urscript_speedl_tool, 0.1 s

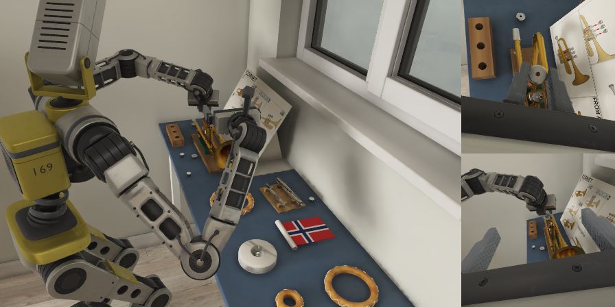R 0 415 933, -26 7 96, 97 -2 26, 110. L -86 590 1308, -1 75 67, 100 0 1, 24. Base. Camera 763, 1 52 86, 100 -2 0

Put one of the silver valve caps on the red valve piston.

speedl(in_tool([0.000, 0.000, 0.000, 0.00, 0.00, 0.00]), a=5) # right
rq_move(0) # right
speedl(in_tool([-0.005, 0.004, 0.005, 0.01, 0.02, -0.06]), a=5) # left
rq_move(255) # left
set_base([0.000, 0.000, 0.00])
